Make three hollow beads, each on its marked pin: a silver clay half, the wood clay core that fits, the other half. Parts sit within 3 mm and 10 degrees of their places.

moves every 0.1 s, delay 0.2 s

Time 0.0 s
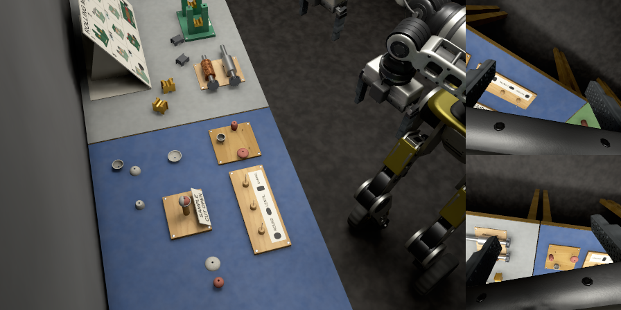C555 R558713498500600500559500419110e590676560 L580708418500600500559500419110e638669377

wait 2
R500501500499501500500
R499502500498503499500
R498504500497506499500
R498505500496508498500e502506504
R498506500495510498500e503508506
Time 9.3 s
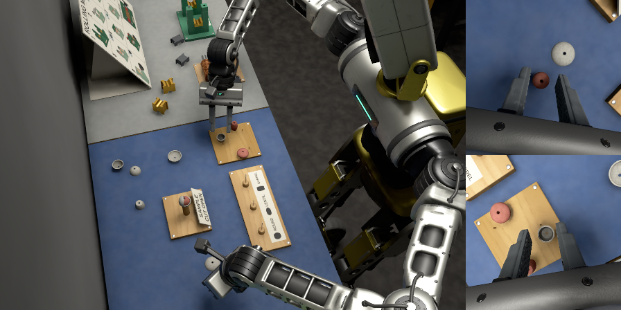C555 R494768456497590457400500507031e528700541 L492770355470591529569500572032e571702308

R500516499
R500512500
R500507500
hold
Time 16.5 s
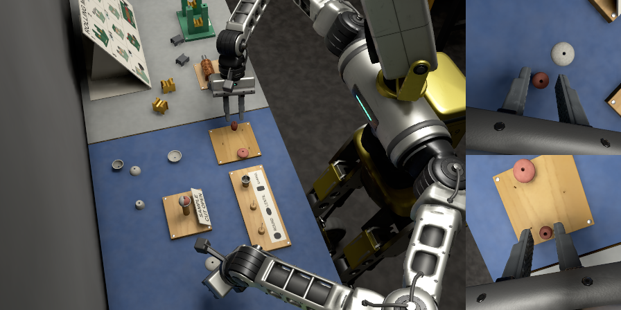C555 R504769466504594466401500489026e536703546 L492770355470591529569500572032e571702308

R500512499
R500508500
hold
hold
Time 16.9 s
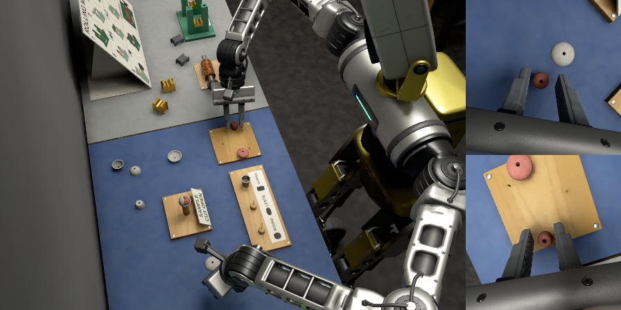C555 R504775465504594466401500489026e534704546 L491770355470591529569500572032e571702308

hold
R500500500500501500497
hold
R500500500500500500497
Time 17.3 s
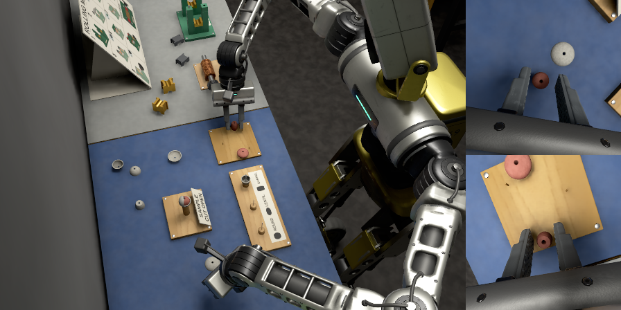C555 R504775465503594466401500490023e534704546 L492770355470591529569500572032e571702308

hold
R500500500500500500497
hold
hold
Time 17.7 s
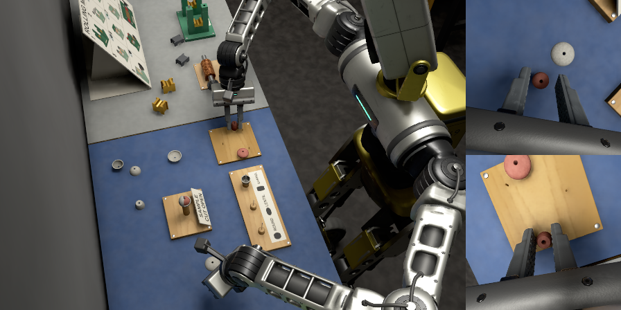C555 R504775465503594466401500490018e534704546 L492770355470591529569500572032e571702308

hold
R500496500
R500490500
R501481496500501500500
R501471490500504500500
R502466479500509500500
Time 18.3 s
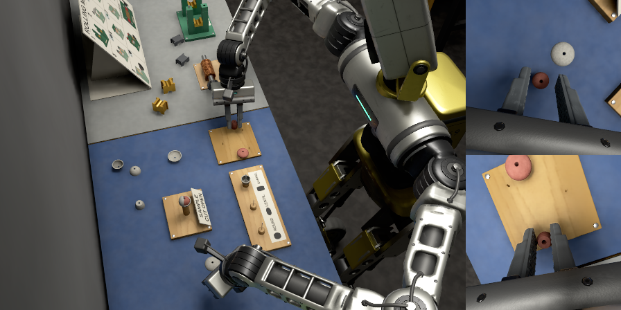C555 R504773465504594466401500490018e535703546 L492770355470591529569500572032e571702308

R504470465500513500500e477482483
R506478455500516500500e466476470
R507486450500517499500e462474463
R507493449500517499500e461476454
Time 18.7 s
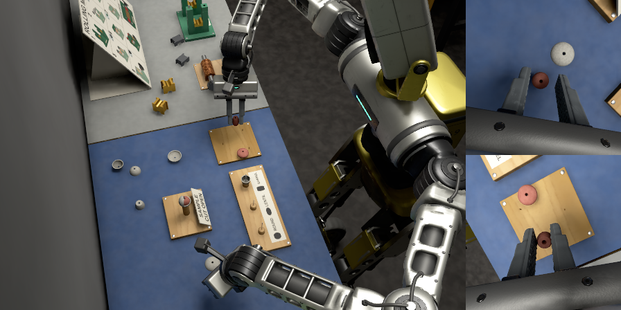C555 R505759452497594466400500508018e526696539 L492770355470591529569500572032e571702308

R507497448500516500500e463478448
R507501450499516500500
R507505454499515500500
R505506463499511500500
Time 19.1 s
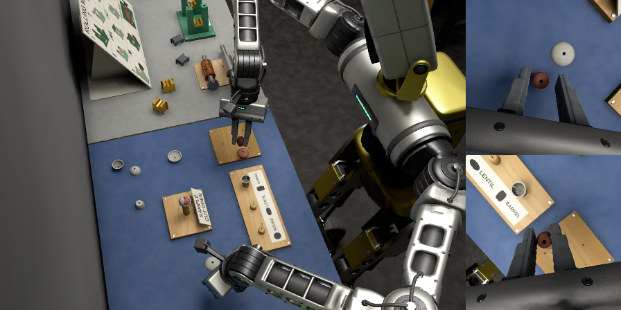C555 R508757430489594468405500531018e510687517 L492770355470591529569500572032e571702308

R503506475500506500500
R502504487
R501502495
R500500499499500500500
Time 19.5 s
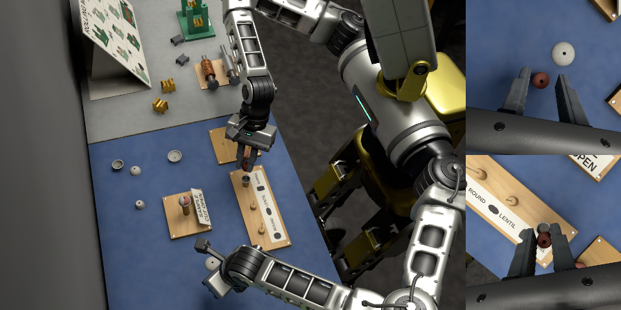C555 R509760418486594469409500541018e504686503 L491770355470591529569500572032e571702308

hold
R500500501
R500502501
R499503501
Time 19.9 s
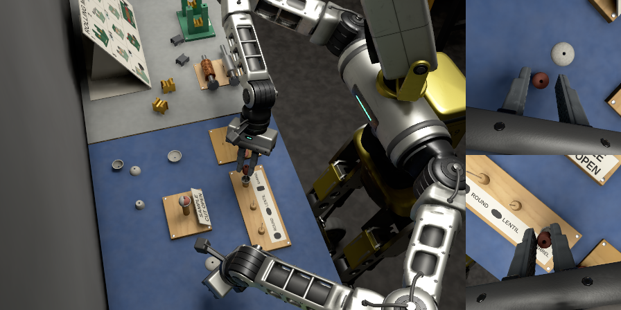C555 R509760418486594469409500541018e504687503 L491770355470591529569500572032e571702308

R499505500
R500507500
R500510500e499502495
R500513500
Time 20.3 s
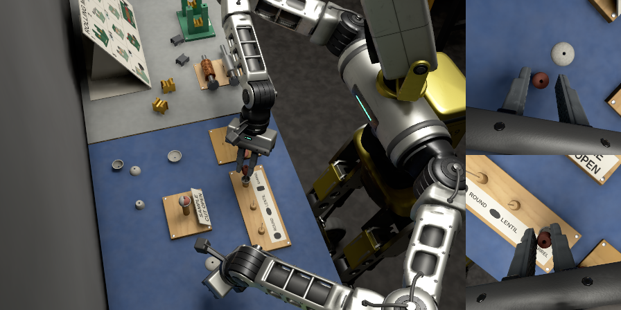C555 R509761418486594469409500541018e504688503 L492770355470591529569500572032e571702308

R500516500
R500517500
R500514500
R500508500
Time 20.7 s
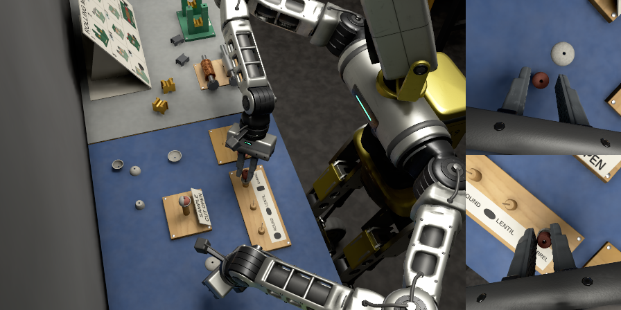C555 R509768418486594468409500541018e502691501 L492770355470591529569500572032e571702308

hold
hold
R500501500500500500512
hold
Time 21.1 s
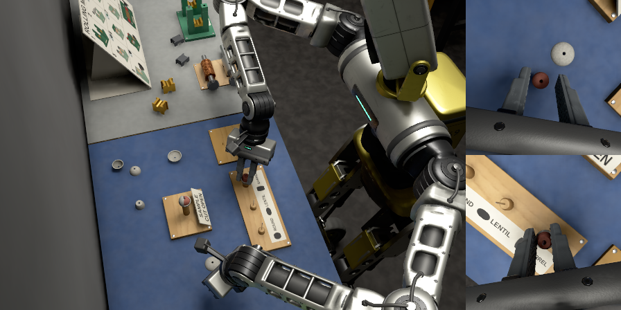C555 R509770418486594468409500541018e502692501 L492770355470591529569500572032e571702308

R500499500
R500493500
R499486501
R491482505
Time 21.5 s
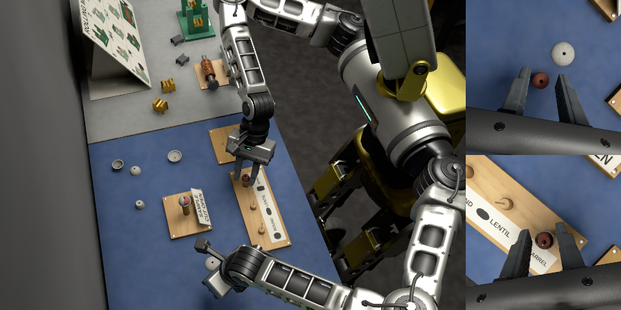C555 R509770418486594468409500541030e502691501 L492770355470591529569500572032e571702308

R481483509500501500514
R467487516499503501500
R456493522498505501500e511501529
R450498526497506501500e512503529
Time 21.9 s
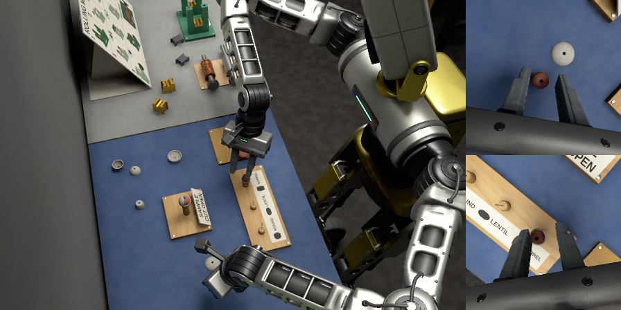C555 R504763421485594468409500542044e505689508 L492770355470591529569500572032e571702308

R449501526497506501500e510508524
R449505526498506502500e507511518
R450509525498506502500e505512514
R453513524498505502500e503512509
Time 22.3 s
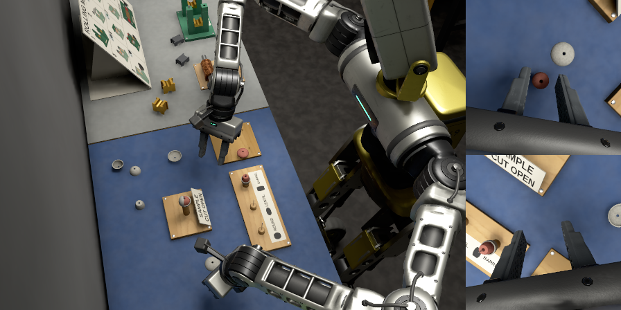C555 R480763433481592466413500550044e510692519 L492770355470591529569500572032e571702308

R458516521498505501500e501511505
R470515515
R483512509
R493507503
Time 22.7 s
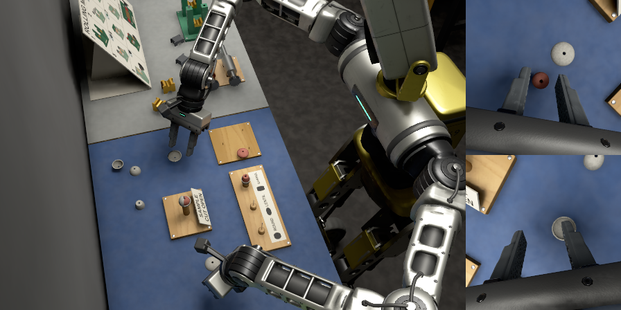C555 R463769442477591465417501556044e510697521 L491770355470591529569500572032e571702308

hold
hold
hold
hold
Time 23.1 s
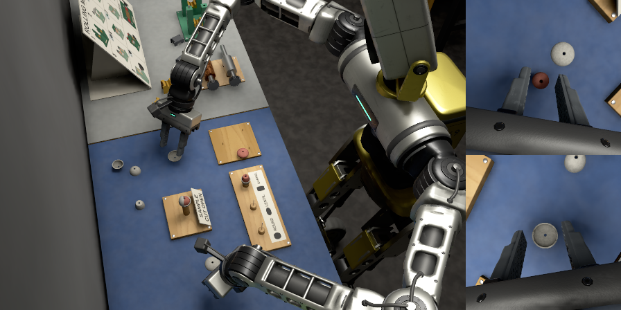C555 R461771443477591465417500556044e510698521 L492770355470591529569500572032e571702308

R501507500
R501514499
R501518499
R500516499500500501500
R501512500
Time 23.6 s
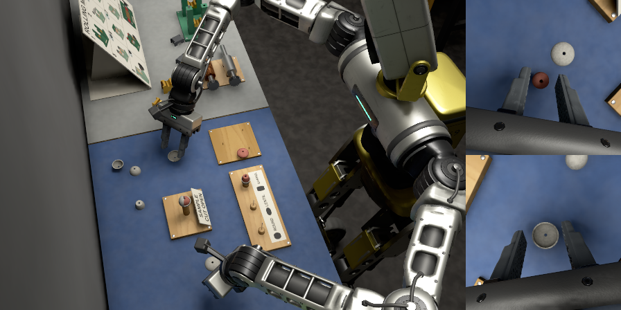C555 R462774443477591465417500556044e509700520 L492770355470591529569500572032e571702308

R500507500
R500504500
hold
hold
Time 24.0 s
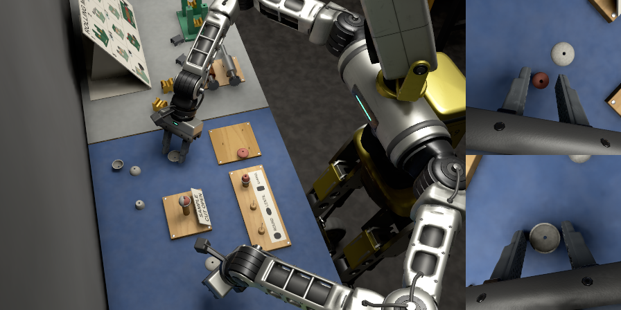C555 R462779443476591465417500556044e508701519 L492770355470591529569500572032e571702308

R500499500500500500497
R500499500500500500496
hold
R500500500500500500497
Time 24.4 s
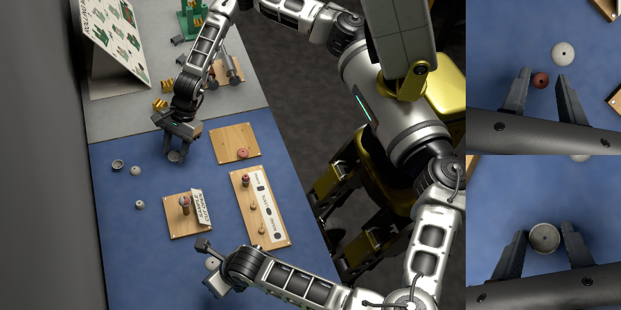C555 R462779443476591465417500556040e508701519 L492770355470591529569500572032e571702308

hold
R500500500500500500497
hold
hold
R500499500
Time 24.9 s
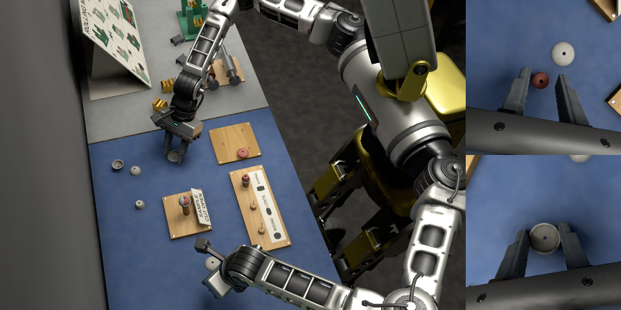C555 R462779443476591465417500556037e508701519 L492770355470591529569500572032e571702308

R500494500
R502486499
R510476492
R520469484
R531471476
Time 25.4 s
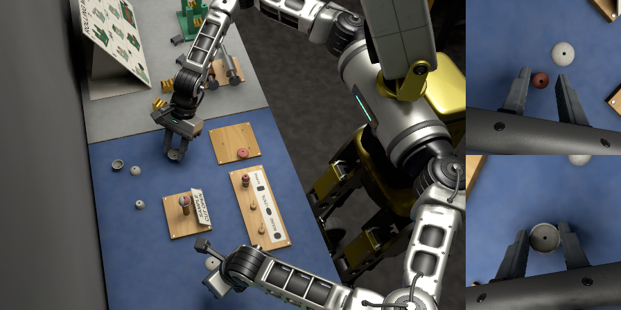C555 R463773442476591465417500556037e509699520 L491770355470591529569500572032e571702308

R538478471e497482490
R542485468e494483483
R543490467
R544495466
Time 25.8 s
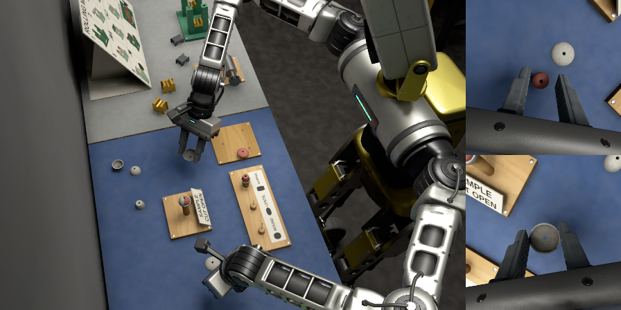C555 R478763430476591465417499556037e508692516 L492770355470591529569500572032e571702308

R544497466
R544500466
R543502467e490495459
R541504468e492495456
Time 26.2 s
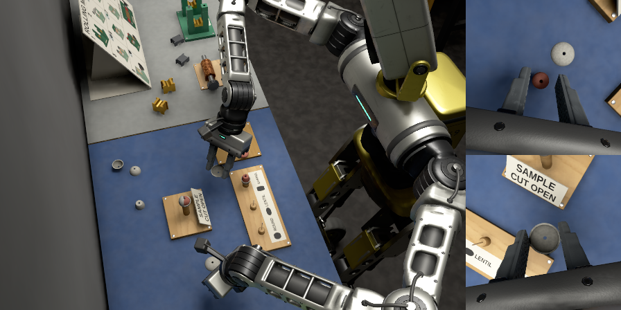C555 R497762415476591465417499556037e503689502 L492770355470591529569500572032e571702308

R537505471
R528506479
R517505488
R508503494
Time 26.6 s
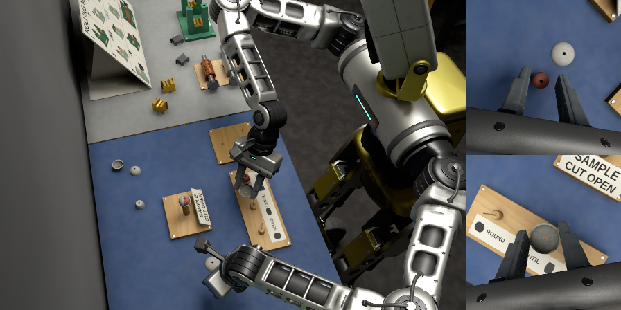C555 R512764403476591465417499556037e500689485 L492770355470591529569500572032e571702308

hold
hold
hold
R499502500
R500504500
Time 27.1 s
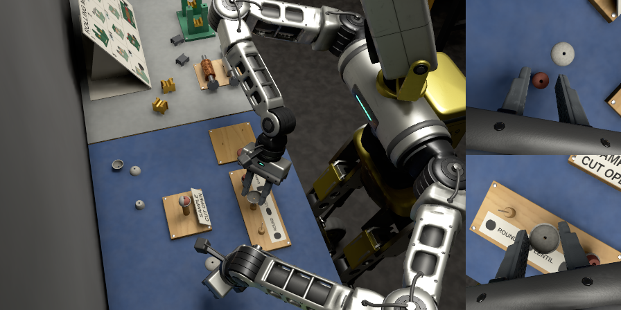C555 R514764402476591465417500556037e500689483 L492770355470591529569500572032e571702308

R500506500
R500508500
R500510500
R500511501
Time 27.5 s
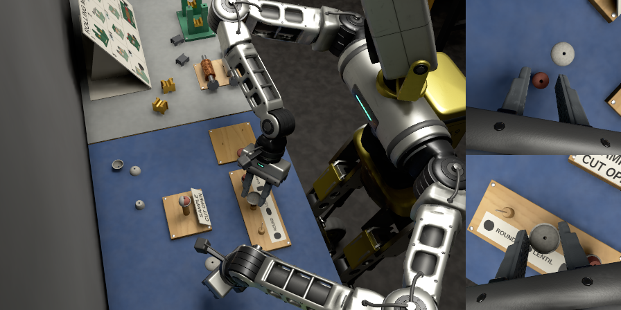C555 R514767402476591465417500556037e500691482 L492770355470591529569500572032e571702308

R500511501
R500511500
R500508500
R500505500
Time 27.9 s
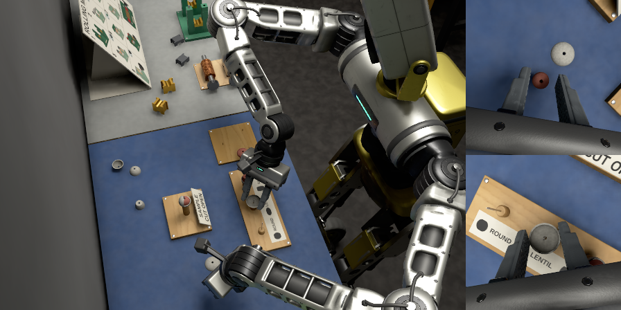C555 R514771402476591465417500556037e499694482 L492770355470591529569500572032e571702308

hold
hold
hold
R500500500500500499512
Re501497499
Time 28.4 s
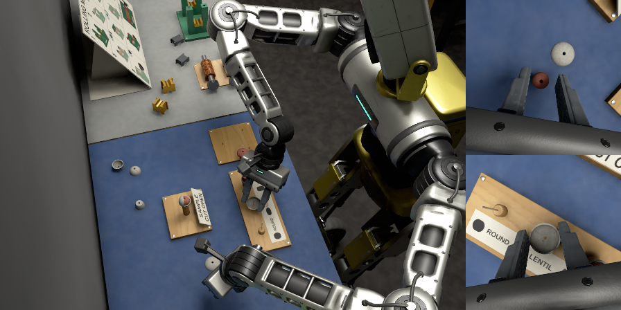C555 R514773402476591465417500556037e499695481 L492770355470591529569500572032e571702308

hold
hold
R500496500
R500490500
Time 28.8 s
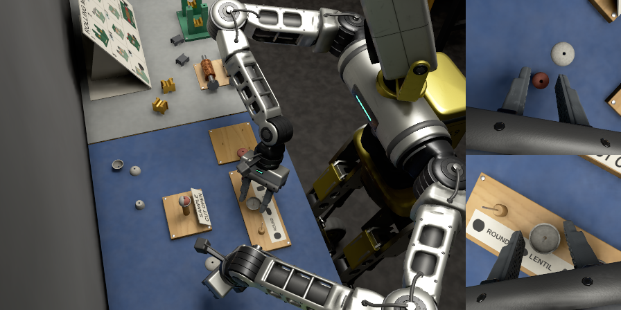C555 R514773402477591465417500556049e499694481 L492770355470591529569500572032e571702308

R495486501
R488485504500501501500
R476487509499502501497
R462490514499503501500
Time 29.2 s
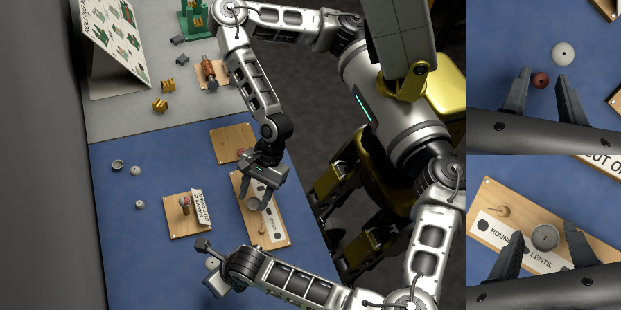C555 R512769402477591465417500556049e500691484 L492770355470591529569500572032e571702308

R453494518499505500497e504496529
R450496518499506501500
R449497518499506501497
R449498519499506501500
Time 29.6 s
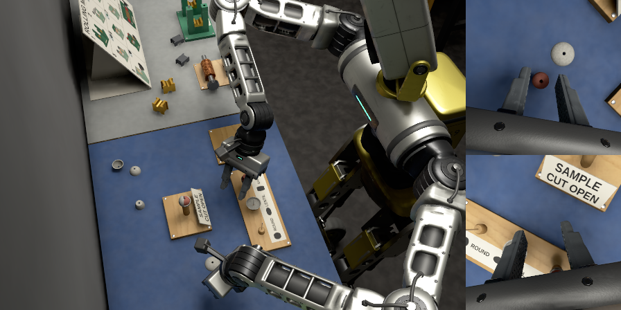C555 R496765408474590465420500560043e501690496 L491770355470591529569500572032e571702308

R449499519499506501497
R450500519499507502500e503502513
R450500519499507502500
R449501519499506501500
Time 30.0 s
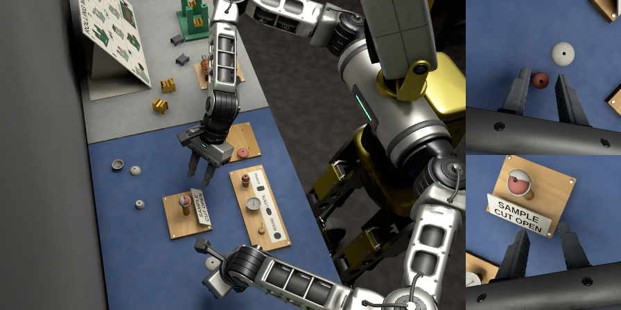C555 R475764417470589466426500567037e503692503 L492770355470591529569500572032e571702308

R449502519499506501500
R450503519499507502500
R450503518499507502500
R450504518499506501500
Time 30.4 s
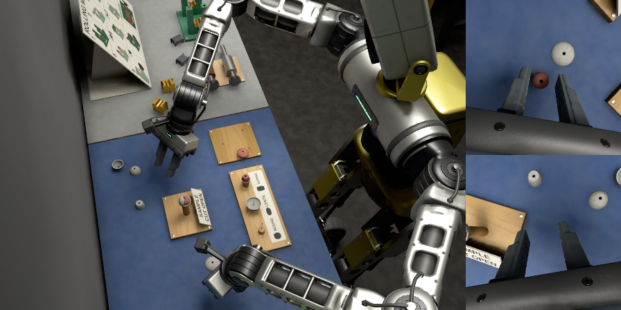C555 R453765425465588468433500574037e502696505 L491770355470591529569500572032e571702308

R452506518499505501500
R455508517499505501500
R464507513499504501500
R476506509
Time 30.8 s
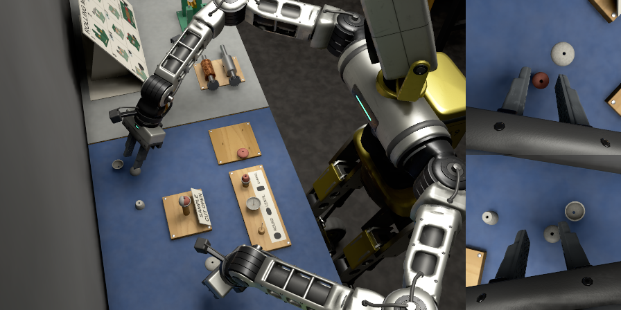C555 R433767433461587470439500579037e500702500 L491770355470591529569500572032e571702308

R487504505
R495502502500500501500
hold
hold
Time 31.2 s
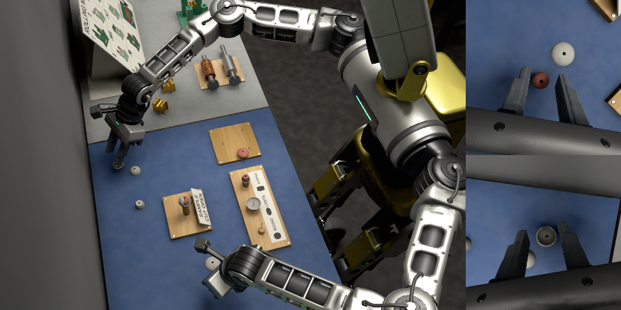C555 R423769437460587470441501581037e500705498 L491770355470591529569500572032e571702308

hold
R500507499
R501513498
R501517498
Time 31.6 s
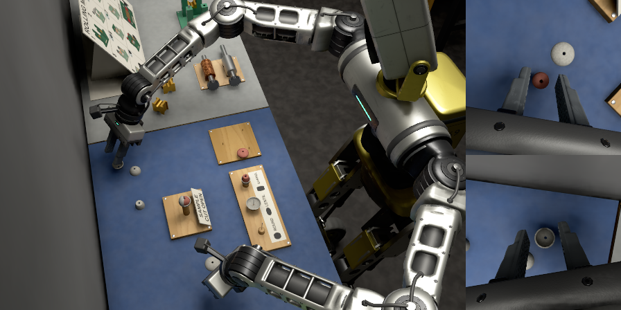C555 R423769437460587470441500581037e500705498 L492770355470591529569500572032e571702308

R501517499
R500513500
R500508500
hold
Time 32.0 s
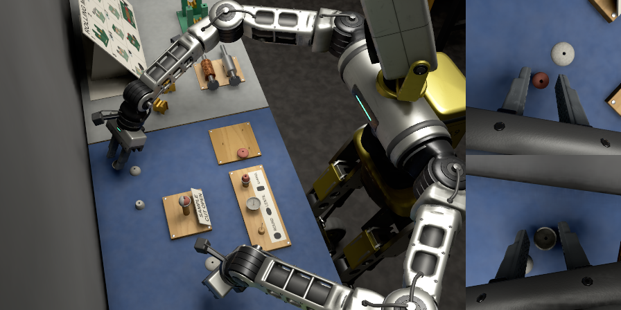C555 R424777436460587470441500581037e499709496 L492770355470591529569500572032e571702308

hold
R500500500500500500497
R500500500500500500496
hold
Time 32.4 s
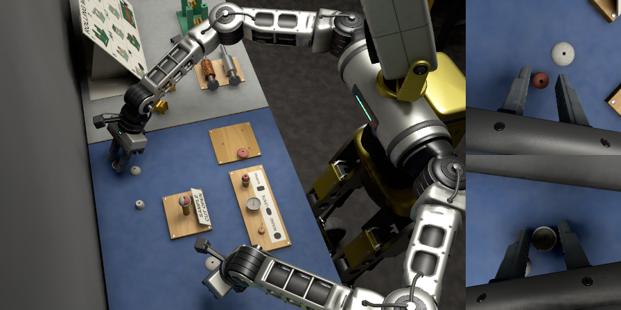C555 R424778436460587470441500581037e499709496 L492770355470591529569500572032e571702308

R500500500500500500497
hold
R500500500500500500497
hold
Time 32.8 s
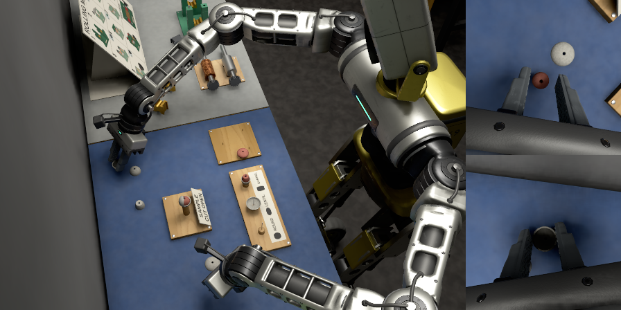C555 R424778436460587470441500581029e499709496 L492770355470591529569500572032e571702308

hold
R500499500
R500493500
R501484499e500488503
R506472497e501479505
R513464493500499500500e503475509
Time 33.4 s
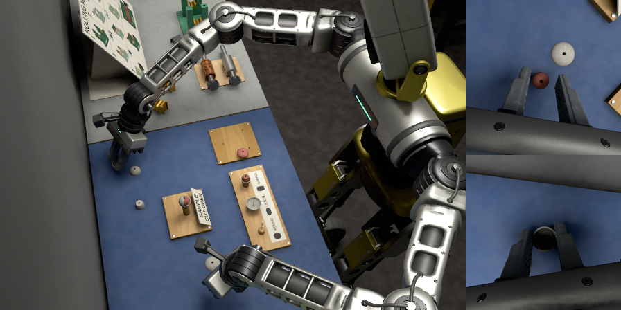C555 R424774436460586470441500581029e499707497 L491770355470591529569500572032e571702308

R525464487500498500500e504474511
R537469481500498500500e505475511
R544476477500498500500
R546482476500497499500
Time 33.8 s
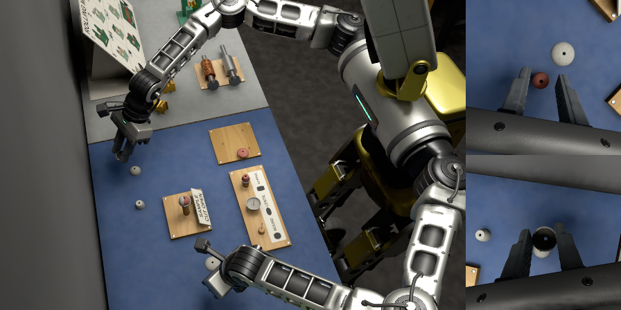C555 R436759429460586469439500580029e501696501 L492770355470591529569500572032e571702308

R547486475500497499500
R548489474500497500500
R549492474500497500500
R549494474500497499500
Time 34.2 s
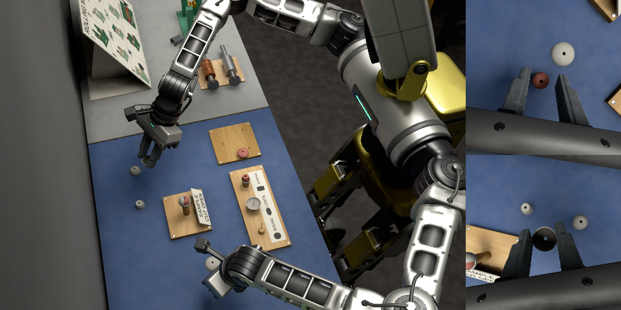C555 R454753420461586468436500577029e503689502 L492770355470591529569500572032e571702308

R549496474500497499500
R549497474500497500500e500488481
R550499474500497500500e500488477
R550500474500497499500e499492474
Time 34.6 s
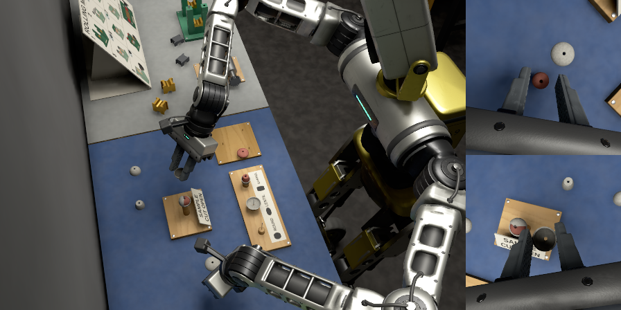C555 R474751408462586466433500574028e503684496 L491770355470591529569500572032e571702308

R549502474500497499500e499494470
R549504474e500495466
R549507474500498500500e501497462
R548509474500497500500e502500461
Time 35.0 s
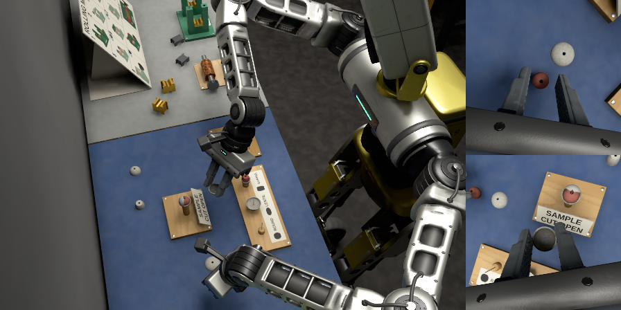C555 R498752396464586465431500572028e502681483 L492770355470591529569500572032e571702308

R544513477500497499500e504503460
R539516480500498499500
R527516486
R515513492
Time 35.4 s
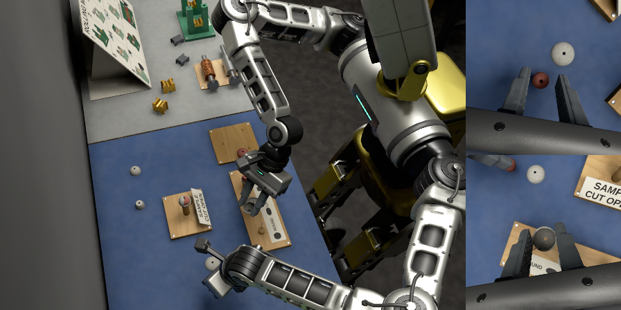C555 R514757387465587464428500570028e504682467 L492770355470591529569500572032e571702308

R505508497
hold
hold
hold
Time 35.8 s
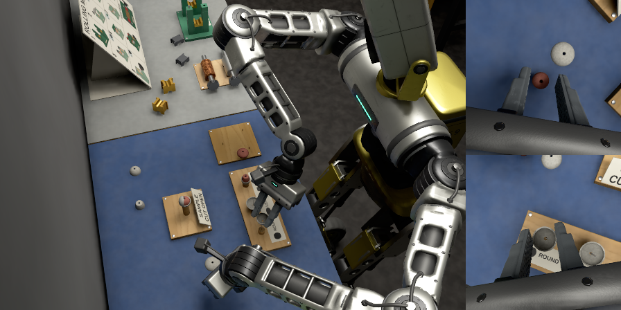C555 R518761385465587464428500569028e504684462 L492770355470591529569500572032e571702308

R500502500 L500506501
R500504500 L499512501
R500506500 L499516501
R500508500 L499516501
R500512500 L500512501
